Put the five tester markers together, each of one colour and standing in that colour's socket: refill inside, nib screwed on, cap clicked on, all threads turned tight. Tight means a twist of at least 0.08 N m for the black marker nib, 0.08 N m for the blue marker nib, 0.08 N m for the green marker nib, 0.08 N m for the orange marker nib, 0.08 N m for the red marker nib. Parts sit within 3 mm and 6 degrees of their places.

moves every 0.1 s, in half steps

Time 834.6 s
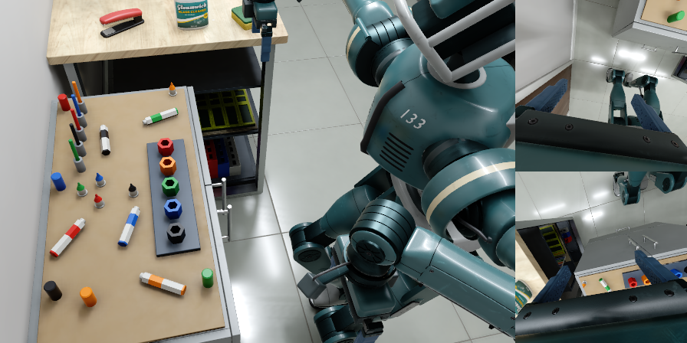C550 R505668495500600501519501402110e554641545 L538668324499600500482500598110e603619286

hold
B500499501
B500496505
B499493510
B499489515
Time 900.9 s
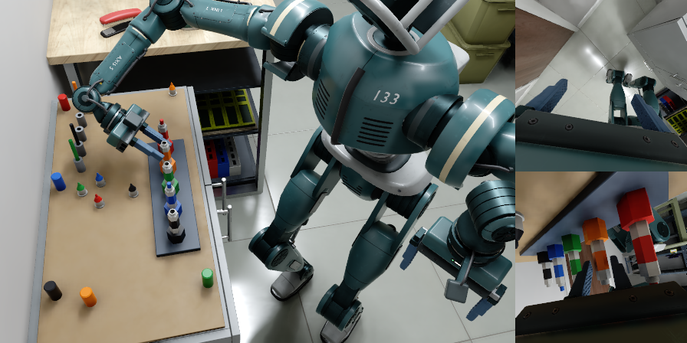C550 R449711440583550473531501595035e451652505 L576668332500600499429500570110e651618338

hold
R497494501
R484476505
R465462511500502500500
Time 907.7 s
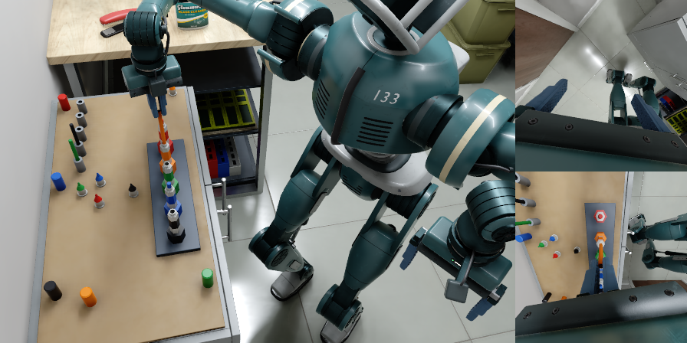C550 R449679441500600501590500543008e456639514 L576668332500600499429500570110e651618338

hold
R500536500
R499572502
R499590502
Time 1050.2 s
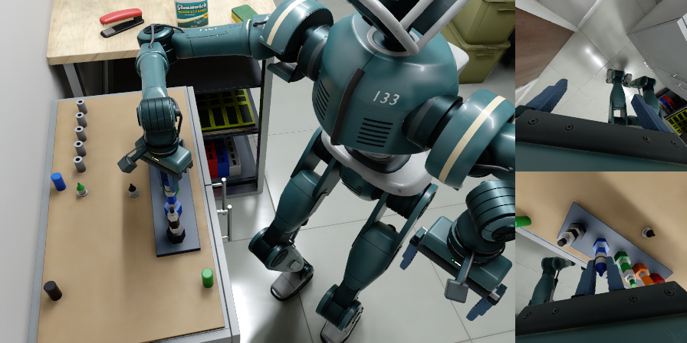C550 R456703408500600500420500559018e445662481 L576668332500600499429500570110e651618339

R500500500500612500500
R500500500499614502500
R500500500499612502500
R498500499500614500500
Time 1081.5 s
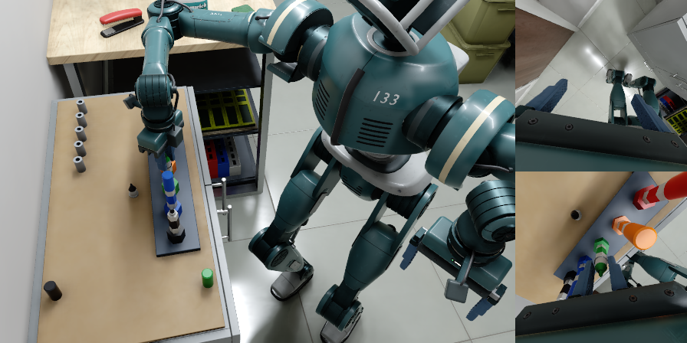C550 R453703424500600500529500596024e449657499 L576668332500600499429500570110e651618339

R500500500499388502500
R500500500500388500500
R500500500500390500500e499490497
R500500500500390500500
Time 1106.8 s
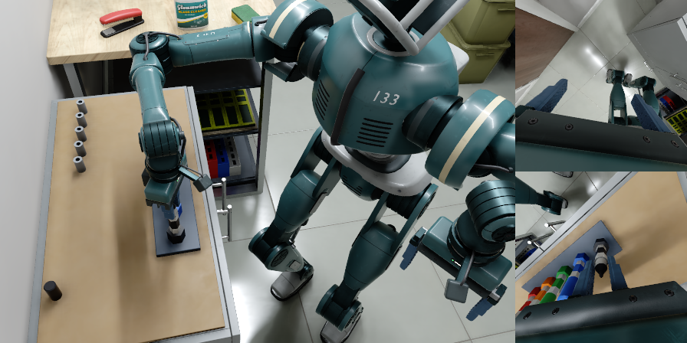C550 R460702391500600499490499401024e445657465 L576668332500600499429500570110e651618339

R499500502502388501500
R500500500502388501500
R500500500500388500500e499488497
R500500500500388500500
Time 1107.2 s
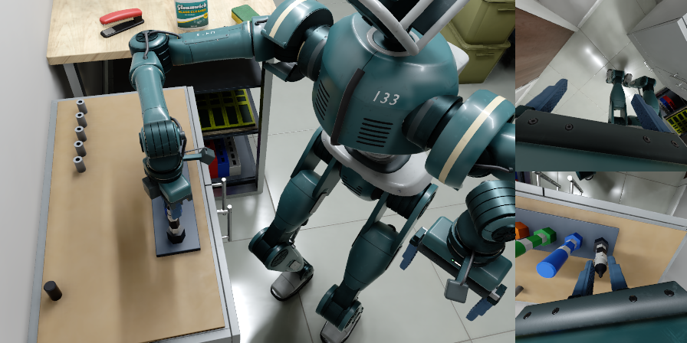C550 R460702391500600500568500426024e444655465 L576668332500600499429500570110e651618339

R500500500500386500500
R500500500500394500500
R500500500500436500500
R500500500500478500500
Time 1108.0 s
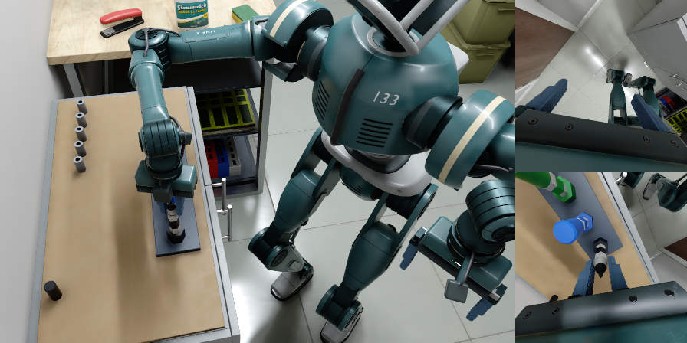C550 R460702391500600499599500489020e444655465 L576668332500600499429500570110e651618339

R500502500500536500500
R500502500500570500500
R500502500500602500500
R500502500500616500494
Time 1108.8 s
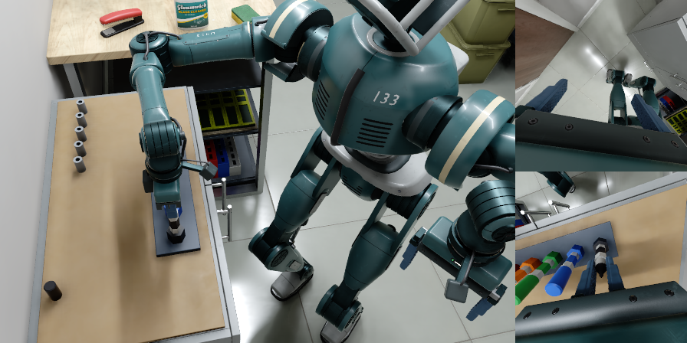C550 R460702391500600500505500400018e445657465 L576668332500600499429500570110e651618339

R500502500500618500500
R500502500500616500500
R500500500498618499500
R500500500498618499500
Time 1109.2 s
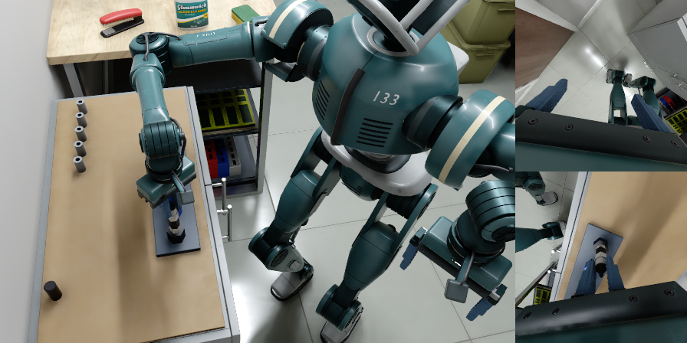C550 R460702391499600500425499434018e445657465 L576668332500600499429500570110e651618339

R500500500498618499500
R501500498500618500500
R501500498500618500500
R500500500498620499500
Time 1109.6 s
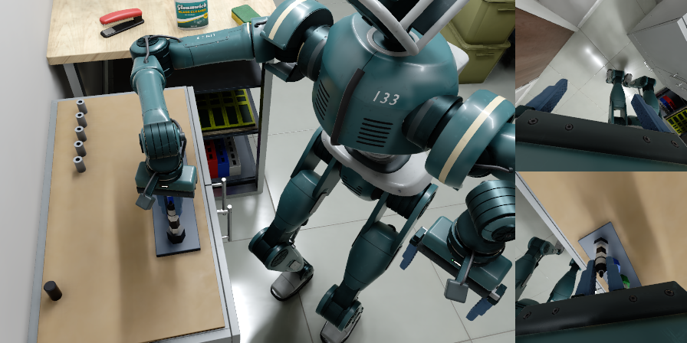C550 R460702391499600500402499518018e445659464 L576668332500600499429500570110e651618339

R500500500498618499500
R500500500498618499500e500498500
R501500498498620499500
R501500498500618500500
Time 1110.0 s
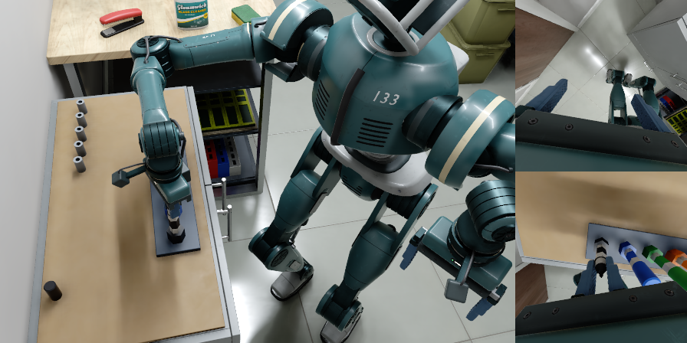C550 R460702391500600500453500588018e445659464 L576668332500600499429500570110e651618339

R501500498500618500500
R500500500497618501500
R500500500497618501500
R500500500498618499500
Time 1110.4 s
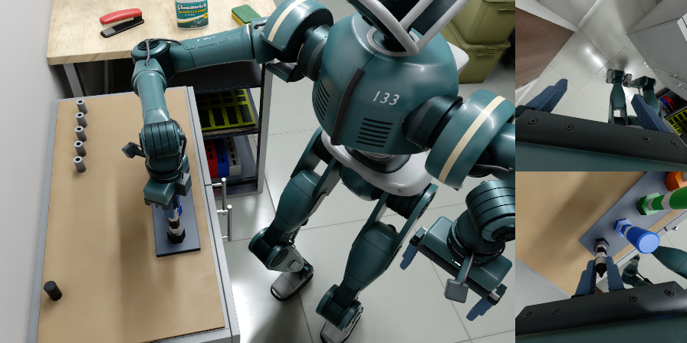C550 R460702391500600500539501592018e445661464 L576668332500600499429500570110e651618339

R501500498500610500500
R501500498500568500500
R500500500500524500500
hold
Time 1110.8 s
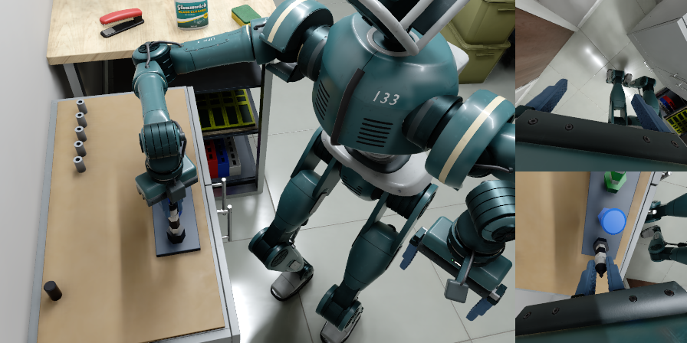C550 R460702391500600500580500560018e446663464 L576668332500600499429500570110e651618339

hold
R500500500500454500510
R500500500500406500506
R500500500500390500500
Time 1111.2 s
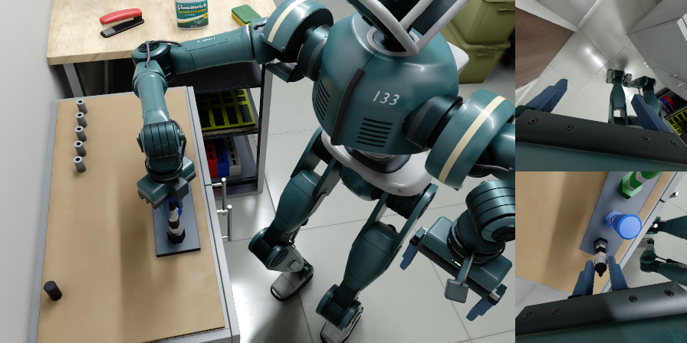C550 R460702391500600500555500583024e445662464 L576668332500600499429500570110e651618339

R500500500500388500500
R500500500500388500500
R500500500500390500500
R500500500500388500500
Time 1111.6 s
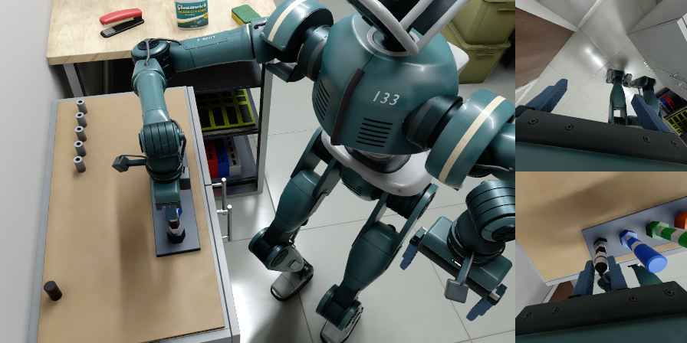C550 R460702391500600500474500597024e445661464 L576668332500600499429500570110e651618339

R500500500500388500500
R500500500500388500500
R500500500500388500500
R500500500499390502500e497486505
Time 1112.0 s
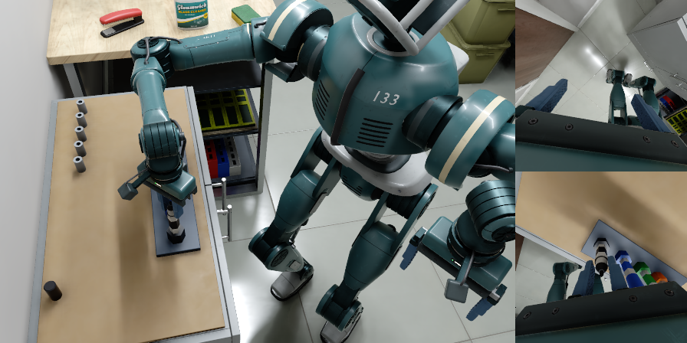C550 R460702391500600500410500544024e445660464 L576668332500600499429500570110e651618339

R500500500499388502500
R500500500500388500500
R500500500501388498500
R500498500500390500500
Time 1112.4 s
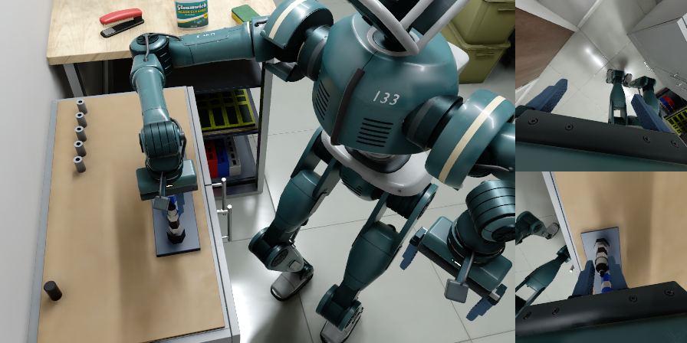C550 R460702391500600500408500462024e445657465 L576668332500600499429500570110e651618339

R500500500500390500500
R500500500500388500500
R500500500500388500500
R499500502499390502500
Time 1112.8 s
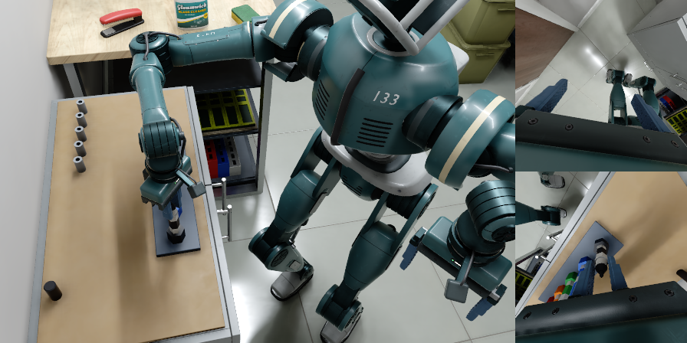C550 R460702391500600499467500405024e445657465 L576668332500600499429500570110e651618339

R500500500499388502500
R500500500502388501500
R500500500502388501500
R500500500500390500500
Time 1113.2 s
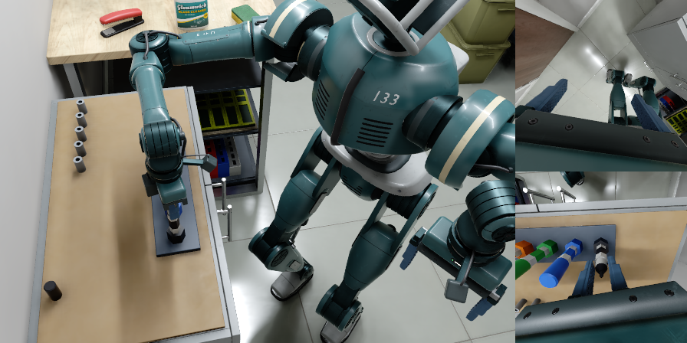C550 R460702391499600500549500413024e444656465 L576668332500600499429500570110e651618339

R500500500500396500500
R500500500500436500500
R500500500500476500500
R500500500
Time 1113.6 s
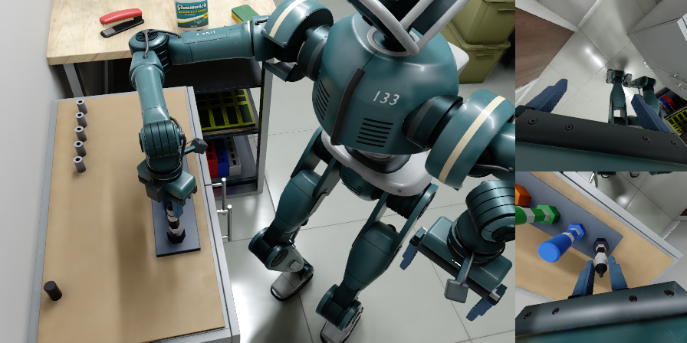C550 R460702391500600499585500448024e444656465 L576668332500600499429500570110e651618339

hold
R500500500500504500490
R500502500500518500500
R500502500500538500500
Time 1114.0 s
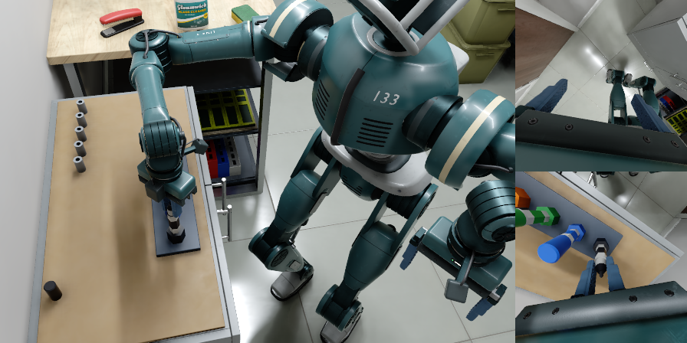C550 R460702391500600499582500443018e444656465 L576668332500600499429500570110e651618339

R500502500500570500500
R501502498500602500500e500498496
R500502500500616500494
R500502500498618499500
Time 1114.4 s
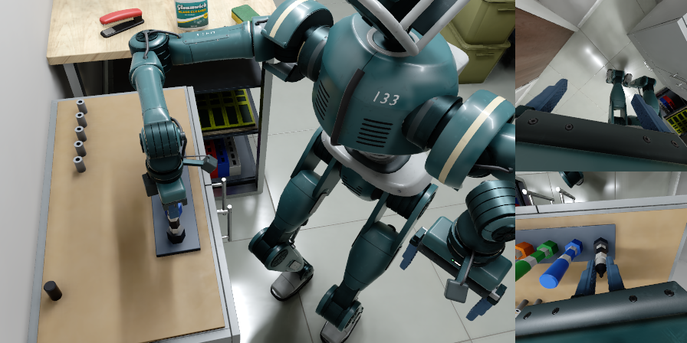C550 R460702391499600500528500404018e444656465 L576668332500600499429500570110e651618339

R500502500498620499500
R500502500500618500500
R500502500500618500500
R500502500498620499500
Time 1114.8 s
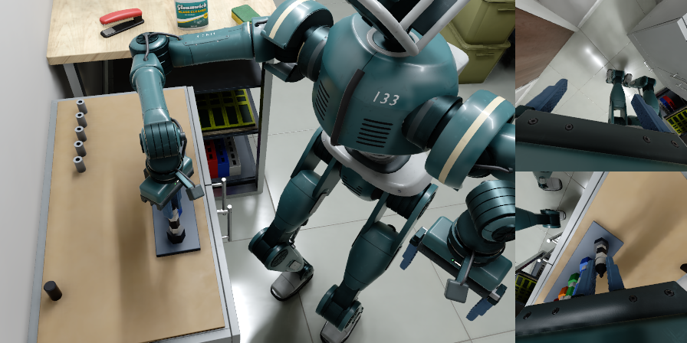C550 R460702391499600500451499413018e445657464 L576668332500600499429500570110e651618339

R500502500498618499500
R500502500500618500500
R500502500500618500500
R500502500498620499500e500500504
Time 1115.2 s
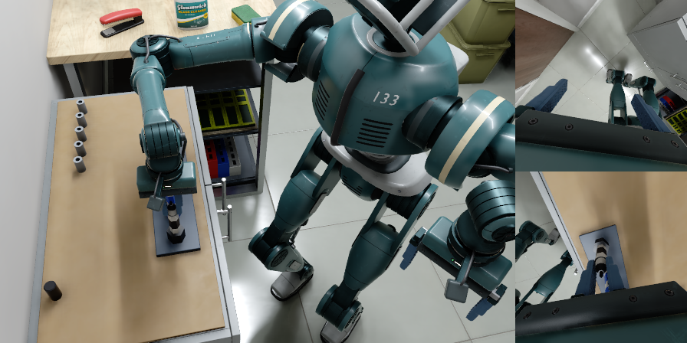C550 R460702391499600500400499495018e445659464 L576668332500600499429500570110e651618339

R500502500498618499500
R500502500500618500500
R500502500500618500500
R500500500498620499500
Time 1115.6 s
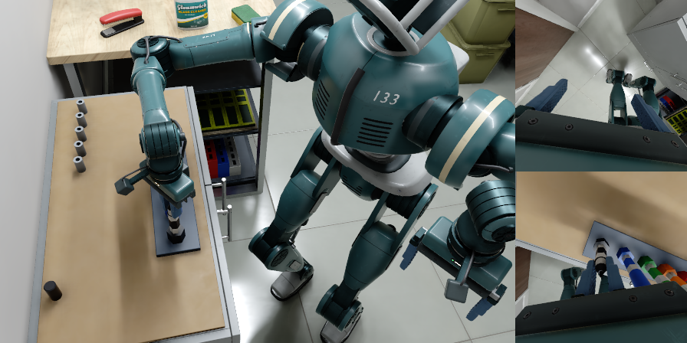C550 R460702391499600500434500575018e445659464 L576668332500600499429500570110e651618339

R500500500498618499500
R500500500500618500500
R501500498500620500500
R501500498500620500500
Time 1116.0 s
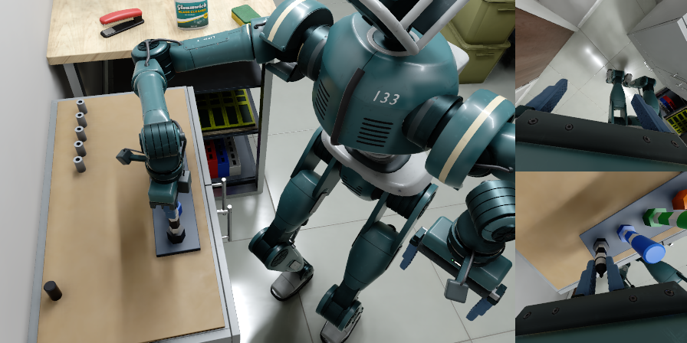C550 R460702391499600500518500598018e445661464 L576668332500600499429500570110e651618339

R500500500498616499500
R500500500498608499500
R500500500500570500500e499498502
R501500498500524500500
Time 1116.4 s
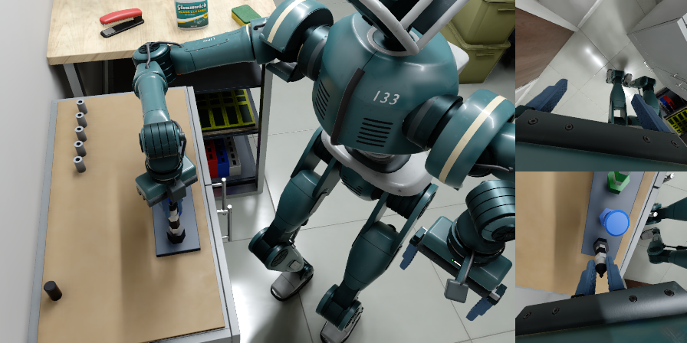C550 R460703391500600500579501561018e446663464 L576668332500600499429500570110e651618339

hold
hold
R500500500500452500510
R500500500500406500506
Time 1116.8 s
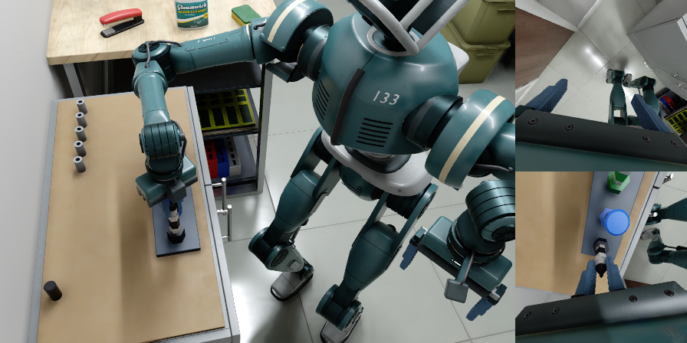C550 R460703391499600500571500571019e446662464 L576668332500600499429500570110e651618339

R500500500500390500500
R500500500500390500500
R500500500500390500500
R500500500500388500500
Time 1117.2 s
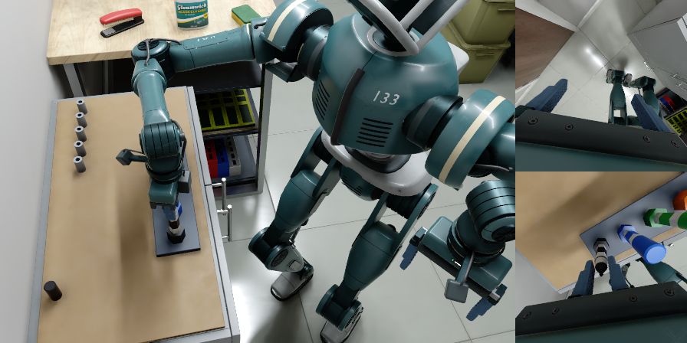C550 R460703391500600500496500600024e445661464 L576668332500600499429500570110e651618339

R500500500500386500500
R500500500500388500500
R500500500500390500500
R500500500500390500500
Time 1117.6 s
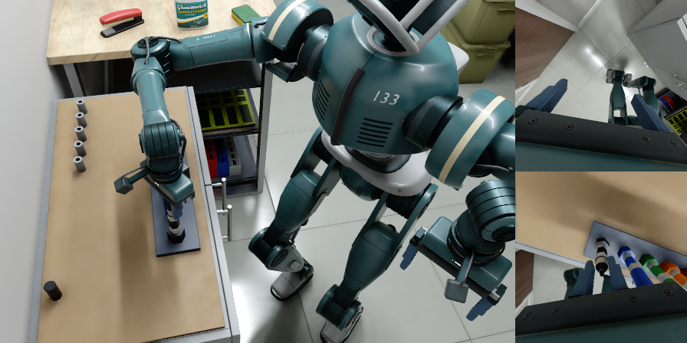C550 R460703391500600500429500570024e445660464 L576668332500600499429500570110e651618339

R499500502500388500500
R499500502500388500500
R500500500500388500500
R500500500500390500500
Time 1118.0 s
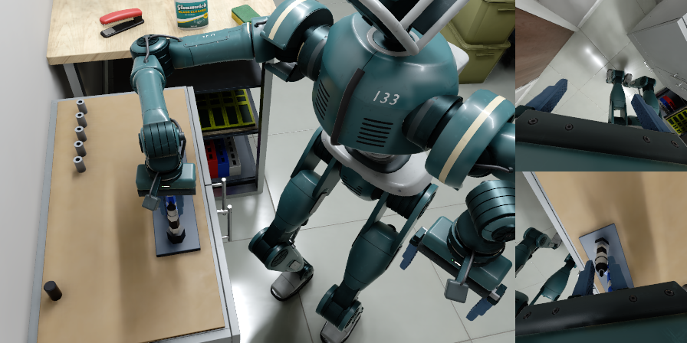C550 R460703391500600500402500482024e445659465 L576668332500600499429500570110e651618339

R500500500500390500500
R500500500500388500500
R500500500500386500500e498486499
R500500500499388502500
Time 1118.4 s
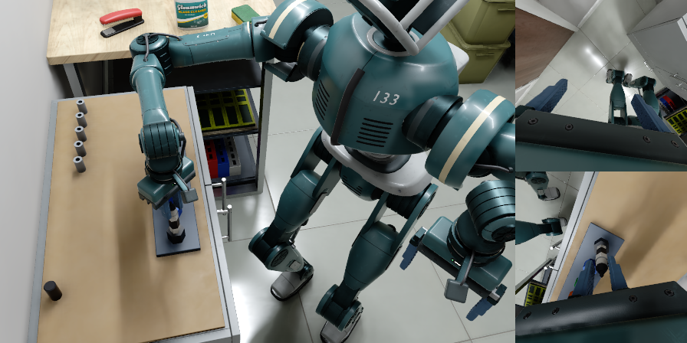C550 R460703391500600500448500414024e445657465 L576668332500600499429500570110e651618339

R500500500499388502500
R500500500500388500500
R500500500500388500500
R500500500500390500500
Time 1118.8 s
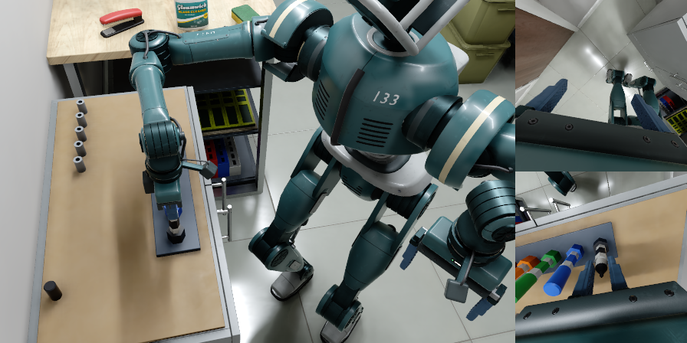C550 R460703391500600499530499405024e444656465 L576668332500600499429500570110e651618339

R500500500502388501500
R500500500502396501500
R501500498500434500500
hold
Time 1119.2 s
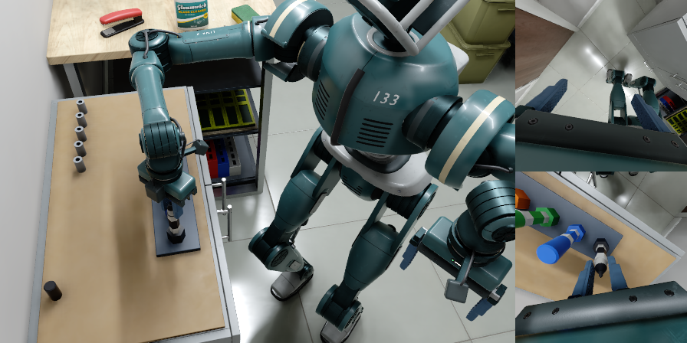C550 R460703391500600499585500447024e444655465 L576668332500600499429500570110e651618339

hold
hold
R500502500500516500489
R500502500500538500500
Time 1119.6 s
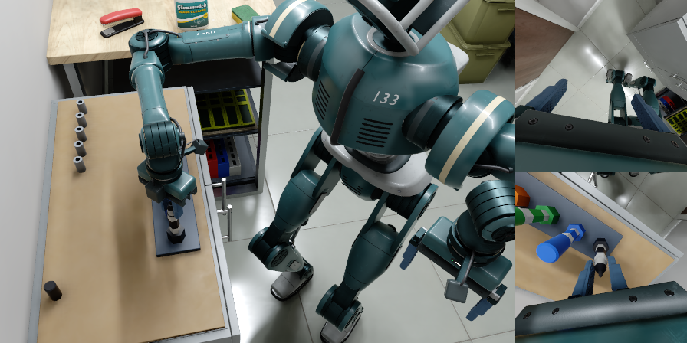C550 R460703391500600499583500444024e444655465 L576668332500600499429500570110e651618339

R500502500500572500500
R500500500500600500500
R500500500500612500500
R500500500500612500500
